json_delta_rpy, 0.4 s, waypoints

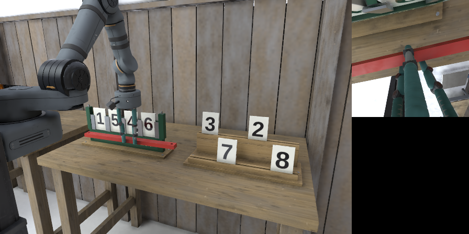R 415 -140 103, 0 0 -100, 53 -85 0, 43. Base. Camera -374 -700 462, 88 40 -27, 41 -91 -2

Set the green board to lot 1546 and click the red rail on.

{"arm": {"position": {"x": 43.7, "y": 37.5, "z": 122.4}, "rotation": {"roll": 0.0, "pitch": -0.1, "yaw": -0.5}, "grip": 0.27}, "base": {"forward": 0.0, "left": -0.2, "turn_left": 0.0}}
